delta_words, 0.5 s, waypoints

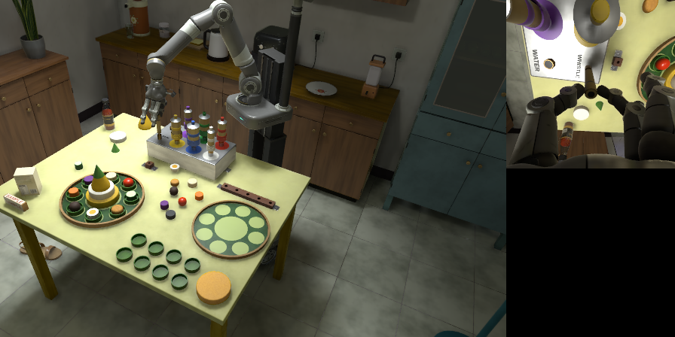R -422 1032 1781, -3 100 -5, -34 -6 -94, 21, tips 0 -23 175, 30 95 176, 0 21 178, -30 97 176. Base. Camera 2133, 5 60 80, 100 -8 0

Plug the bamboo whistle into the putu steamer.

R up 30 near 1 tipaway 0 open 2t500499500i500520488m500501500r500517490 B500500500
